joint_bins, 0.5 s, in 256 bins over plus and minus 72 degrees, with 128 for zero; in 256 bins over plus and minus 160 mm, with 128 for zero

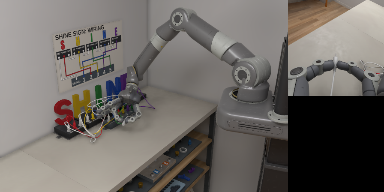R joints 29 60 13 87 16 78 -87, 609 20 93, -9 79 -61, 95 25 18, 4, tips 0 -16 159, 30 126 155, 0 11 162, -30 126 156. Torso joints 876. Base. Camera 57 1248 804, 31 -86 -40, -94 -34 -1

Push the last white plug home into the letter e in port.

138 105 138 150 128 101 156 0 128 128 128 128 128 128 128 128 128 128 128 128 128 128 128 128
